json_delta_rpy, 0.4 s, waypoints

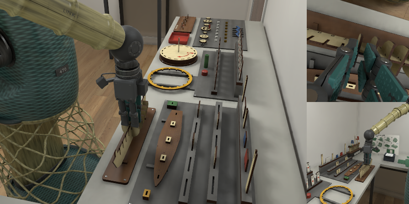R 561 -87 89, 0 1 -100, -28 96 1, 13. Base. Camera 960 -615 591, -43 71 -56, 86 52 -1

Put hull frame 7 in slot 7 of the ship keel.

{"arm": {"position": {"x": 29.5, "y": 55.3, "z": 48.5}, "rotation": {"roll": -0.2, "pitch": -0.3, "yaw": -26.4}, "grip": 0.20}, "base": {"forward": 0.1, "left": 0.0, "turn_left": 0.0}}
